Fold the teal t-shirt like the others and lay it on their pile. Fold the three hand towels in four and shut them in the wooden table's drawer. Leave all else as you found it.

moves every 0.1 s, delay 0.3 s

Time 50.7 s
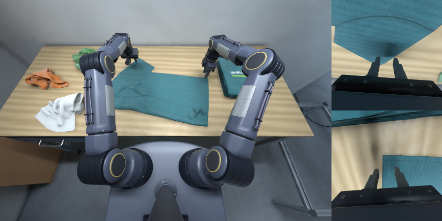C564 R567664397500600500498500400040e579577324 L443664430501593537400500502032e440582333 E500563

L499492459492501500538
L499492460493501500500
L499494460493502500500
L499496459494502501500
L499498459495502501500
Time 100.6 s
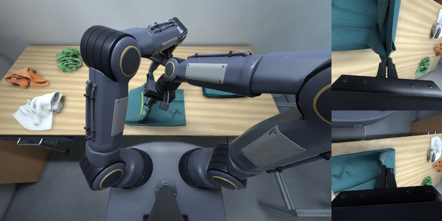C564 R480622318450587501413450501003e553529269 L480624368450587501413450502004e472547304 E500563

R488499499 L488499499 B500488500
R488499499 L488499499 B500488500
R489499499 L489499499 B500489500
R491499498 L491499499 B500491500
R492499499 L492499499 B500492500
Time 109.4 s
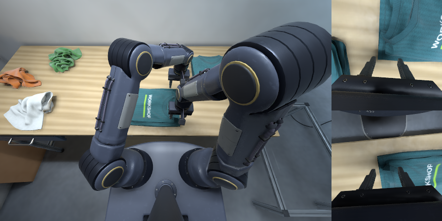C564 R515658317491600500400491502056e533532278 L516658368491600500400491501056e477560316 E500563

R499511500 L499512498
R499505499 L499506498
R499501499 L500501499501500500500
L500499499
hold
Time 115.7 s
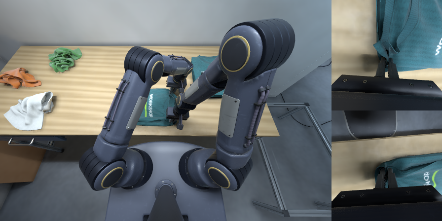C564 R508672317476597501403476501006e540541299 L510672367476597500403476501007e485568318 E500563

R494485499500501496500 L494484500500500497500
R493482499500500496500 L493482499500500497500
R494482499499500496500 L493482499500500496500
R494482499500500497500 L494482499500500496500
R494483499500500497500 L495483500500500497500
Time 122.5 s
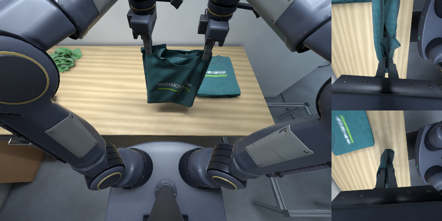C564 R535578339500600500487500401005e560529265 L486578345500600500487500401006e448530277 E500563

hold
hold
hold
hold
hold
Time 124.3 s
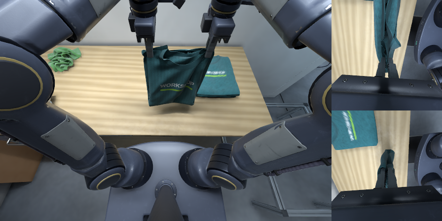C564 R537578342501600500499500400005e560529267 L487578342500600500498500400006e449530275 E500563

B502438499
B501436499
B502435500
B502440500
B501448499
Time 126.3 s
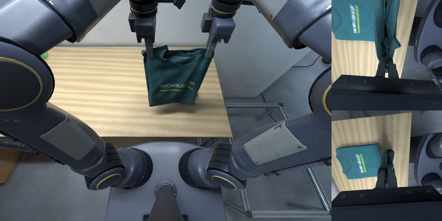C564 R537578342500600500499500400005e559529267 L487578342500600500498500400006e447530275 E500563

hold
hold
hold
hold
hold
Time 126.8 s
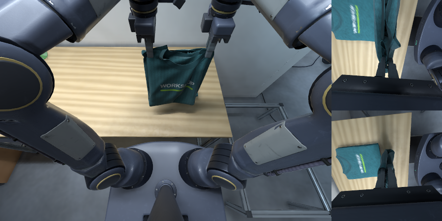C564 R537578342500600500499500400005e559529267 L487578342500600500498500400006e447530275 E500563

hold
hold
hold
hold
hold
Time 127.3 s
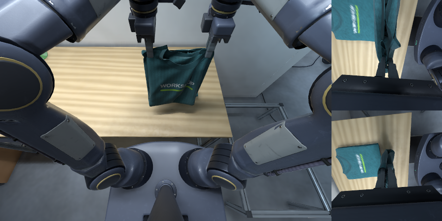C564 R537578342500600500499500400005e559529267 L487578342500600500498500400006e447530275 E500563

hold
R500499500 L500499500
R501500503 L500500503
R502500509501500500500 L501500509501500500500
R504501516502500500500 L502501516502500500500
R505501521502500500500 L503501521503500500500
R505501523503500500500 L502502523503499500500
R504502523 L502503523
R504505521503500500500 L502506521502500500500
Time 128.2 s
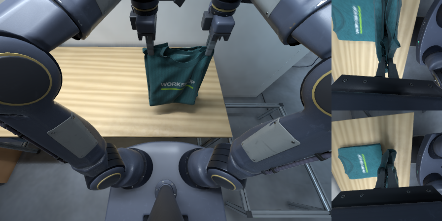C564 R538578346500600502499502400005e557529269 L488578346500600501498501400006e450530278 E500563

R503509519 L501509519503500500500
R502513516503500500500 L500513517503500500500
R501517515 L499516515503500500500
R501518515503500500500 L499518514
R501518515503500500500 L499518515503499500500
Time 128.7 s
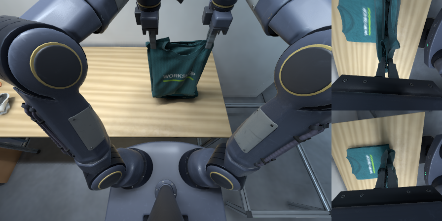C564 R540581358500600505498505400005e552531277 L489581358500600505499505400006e455533285 E500563

R500518515 L500518516
R500517515502500500500 L500517516502500500500
R499517517503500500500 L499517517503500500500
R500516517503500500500 L499517516503500500500
R500516517503500499500e490507515 L500517516502500500500
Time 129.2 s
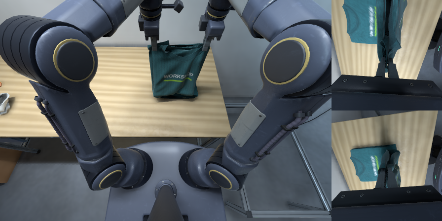C564 R541591367500600509498509400005e550532283 L489591367500600509499509400006e457535290 E500563

R500516517e490507515 L500516517502500500500
R500516517502499500500e493508516 L500516518503500500500
R500516517503499501500 L499516517
R500517517503500500500 L500517517502500500500
R500516517 L500516517503500500500
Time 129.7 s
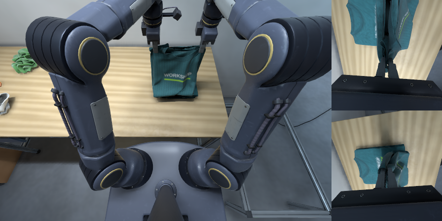C564 R541600375501599513498513401005e546536291 L489600376500599512499512401006e460539296 E500563

R500517517502500500500 L500516517503500500500
R500517517503500500500 L500516517503500500500
R500516517503500500500 L499517517
R500516517503500500500 L499517517502500500500
R500516517503500500500 L500516517503500500500
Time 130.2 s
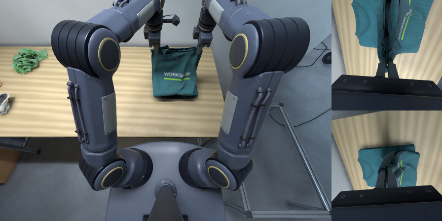C564 R541610386500599516499516401005e544540299 L489610387500599517499517401006e463544303 E500563

R500516517 L500516516503500500500
R499517516503500500500 L500517516503500500500
R500517516503500500500 L499518517503499500500
R500517516503500500500 L500517516503500499500
R500518516503500500500 L500517516503500500500
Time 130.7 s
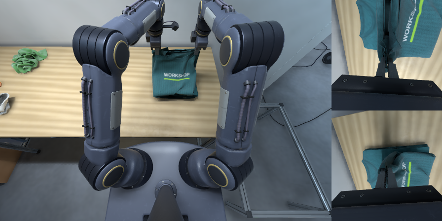C564 R541620396500598520499520402005e543546307 L489620397500598521499521402006e465550310 E500563

R500517516503500500500 L500518516503500500500
R500517516503500500500 L500518516503500500500
R500517516503500500500 L499518516503500500500
R500518516503500500500 L499517516503500500500
R500518516503500500500 L500517516503500500500
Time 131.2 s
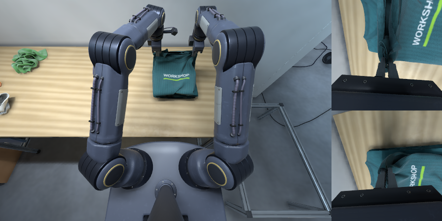C564 R542630405500597525499525403005e542553314 L490630406500597525499525403006e467558317 E500563

R500518515503500500500 L500518515503500500500
R500518515503500500500 L500518515503500500500
R500518515503500500500 L499518514503500500500
R500518514503500500500e495520513 L499519514503500500500
R500519513503500500500e495520512 L500519514503500500500
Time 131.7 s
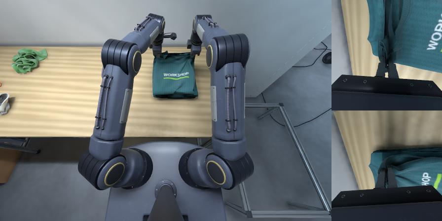C564 R542640414500596529499529404005e542562321 L490640415500596529499529404006e469567323 E500563

R500519514503500500500e498522512 L500520514503499500500
R500519513503500500500e501522512 L500519513503500500500
R500515510503500500500 L499515510
R500510506 L499509506502500500500
R499505502 L500504502
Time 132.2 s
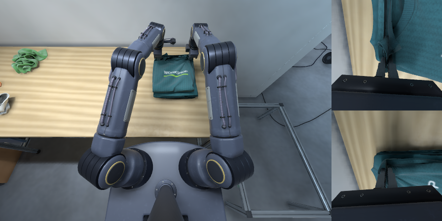C564 R542650422500594533499533406005e541572327 L490651423500594534499534406006e470578329 E500563

L499502500
hold
R500501499
hold
hold
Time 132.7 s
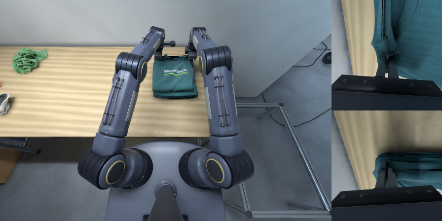C564 R542655426500593536499536407005e541576330 L490655427500593536499536407006e470583331 E500563

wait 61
R500499500 L499499500
R501498502 L499497502
R502497503500501499500 L498496503
R502496503 L498496503
R501496502 L499497502500500499500
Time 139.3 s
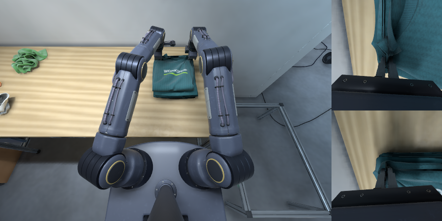C564 R542655427500593536499536407005e541577330 L490655427500593536499536407006e470583331 E500563

hold
hold
hold
hold
R501498503500500500525 L500497502501500501524
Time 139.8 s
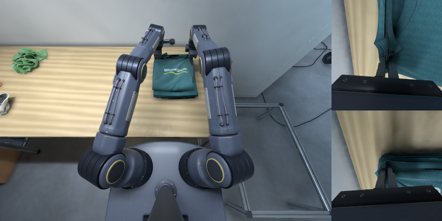C564 R542654428501593536499536407005e541578331 L489654429501594535499535406006e470586332 E500563

R501497506 L500496505
R501499505 L500498504
R500499501501499500500
hold
hold
hold
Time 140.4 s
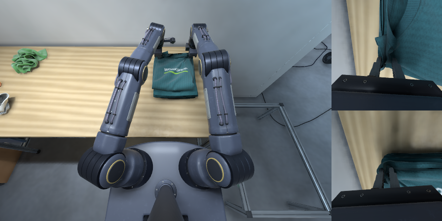C564 R543653430501594535499535406012e542581332 L490653430500593536499536407026e470589333 E500563

hold
hold
hold
R500499498 L499499497
hold
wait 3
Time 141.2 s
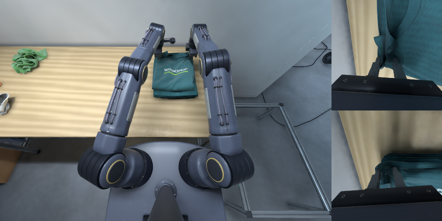C564 R543653430500593536499536407030e542581331 L490653430500593536499536407030e470589333 E500563

R500493501501501500500 L500494501501500500500
R500486505502501500500 L500487504502500500500
R500477507503500500500 L498478506503500500500
R502472506504500500500 L496473506504500500500
R505468500 L493469500
R507471491500501501500 L491471491500501500500
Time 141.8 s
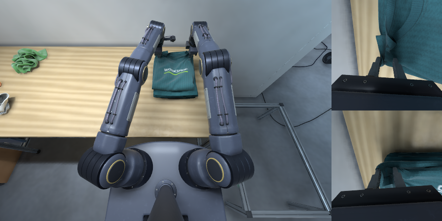C564 R543649431501593538499538407030e542581331 L490649432500593538499538407030e470590333 E500563

R509476481498505502500 L487476482498505501500
R509483473496510502500 L485484475496509502500
R509488469494512503500 L483488471494512503500
R509490467494512503500 L482489470494513503500
R510491467494512503500 L482490470494512503500
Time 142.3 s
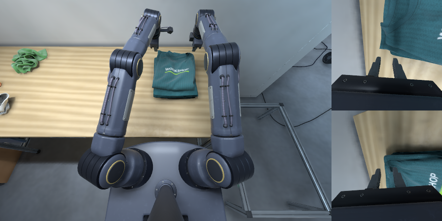C564 R546636428501592539493539408030e544572328 L485636429501592539494539408030e467579330 E500563

R509490467494512503500 L482490470494512503500
R510490467494512503500 L482490470494512503500
R510490467494512503500e498483485 L482490470494512503500
R509489467494512503500 L481490470494512504500
R509490468494512503500 L481490470494512504500
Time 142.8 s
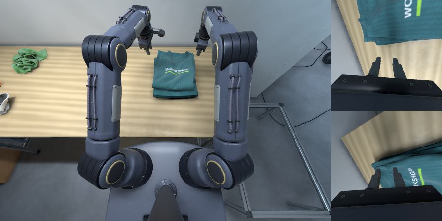C564 R551631413503596529473529408030e544558318 L476631415503596529473529408030e459561322 E500563

R510490467494512503500 L482490470494512503500
R509490467494512503500 L482490471494511503500
R509490467494512503500 L481490471494511503500
R509490469494512503500 L482490472494512503500
R507492475495509502500 L486492477495509503500
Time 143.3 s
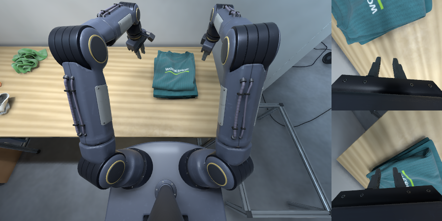C564 R556625394502598517449516416030e545548309 L465625398503598517449516416030e450551313 E500563

R505494482496506502500 L490495484497506502500
R502497490498503501500 L495497491498503501500
hold
hold
hold
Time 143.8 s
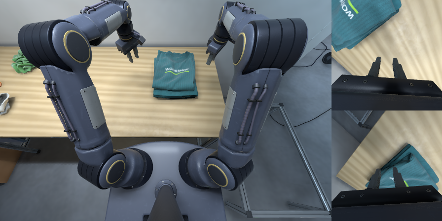C564 R560622382500600509435507424030e547542301 L458622388500600509436507424030e445545307 E500563

hold
hold
hold
L500499500
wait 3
R502499493500503500530 L497499492500504500530
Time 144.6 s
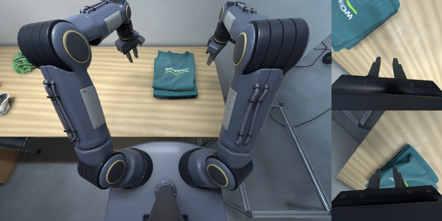C564 R560621381500600509435506425030e547542301 L458622387500600508435506424030e445545307 E500563

R503499486499507500500 L494499485500507500500
R504497478499512501500 L489498476499511500500
R505497472499515501500e498490482 L485498469499515501500
R507497469499517501500e498489480 L482497465499517501500
R507498468498517500500 L482497464498517501500
R507498469498517500500 L483498465498517501500
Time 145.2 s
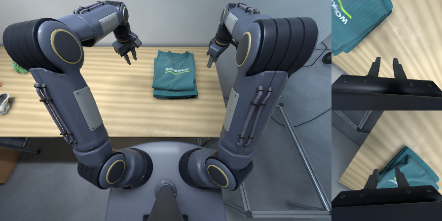C564 R561621376500600508428505431048e548539297 L455621382501600508428506431038e441542302 E500563

R507498469498517501500 L484498466498517501500
R507497469498517501500 L483498466498517501500
R507498468498517501500 L483498465498517500500
R506498469498516500500 L483497466498516500500
R507498469498517500500 L483497466498517501500
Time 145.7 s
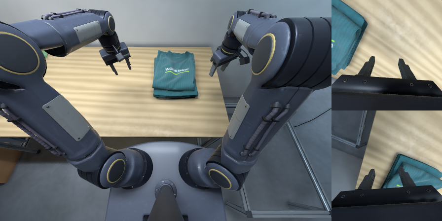C564 R565620360501600505410503457060e549533285 L446621364501600505410503457060e432536288 E500563

R507498469498517501500e506494478 L483498466498517501500
R506498470498516501500 L484498467498516501500
R505498476499513500500 L487498473499513501500
R504498483499509500500 L491499481499509501500
R502499491 L495499490499504500500
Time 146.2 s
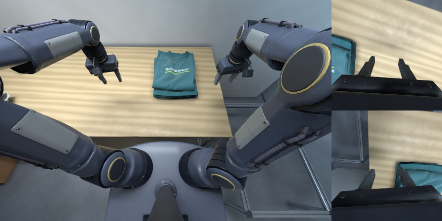C564 R568620343500600502401501487060e553529272 L436620346501600502401501487060e425533273 E500563

hold
R500499499500500500500 L500499499500500500500
hold
hold
B500503500
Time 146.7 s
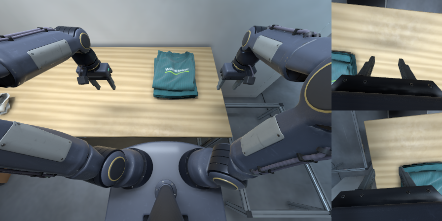C564 R569619336500600500400500501060e556528266 L432619338501600500400501501060e422532265 E500563

B500507500
B500513500
B499519500
B499524500
B499529500
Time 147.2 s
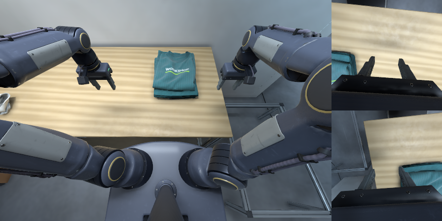C564 R569619336500600500400500501060e555528266 L432619338500600500400500502060e422532265 E500563

B499534499
B499539499
B498544500
L499500499 B498549500
B498552500
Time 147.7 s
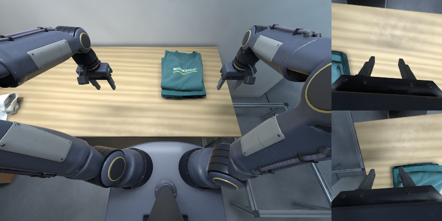C564 R569619336500600500400500501060e553528266 L432619338500600500400500501060e420532265 E500563

B498556500
B498558500
B498564499
B498565499
B498568500
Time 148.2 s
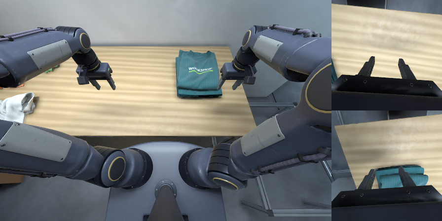C564 R570619336500600500400500501060e556528266 L432619338500600500400500501060e422532265 E500563

B498570500
B498574499
R498499499 B497572499
B497575500
B497575500
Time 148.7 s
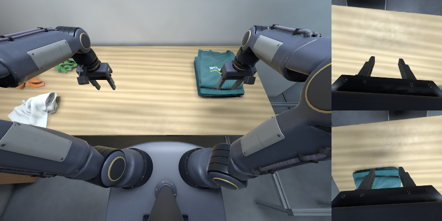C564 R569619336500600500400500501060e551528266 L432619338500600500400500501060e417532265 E500563

B498576500
B498577499
B498575499
B497572500
B497571500
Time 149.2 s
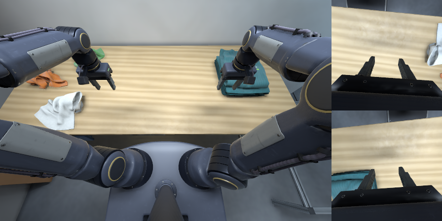C563 R569619336500600500400500501060e555528266 L432619338500600500400500501060e422532265 E500563

B498569500
B498569499
B498565499
B498562500
B498558500
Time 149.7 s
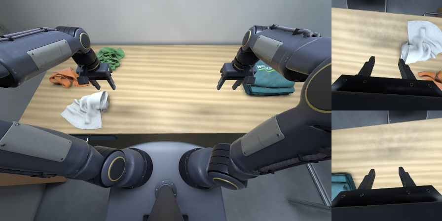C563 R569619336500600500400500501060e551528266 L432619338500600500400500501060e418532265 E500563

B498556500
B498552499
B498548500
B499543500
B499539500
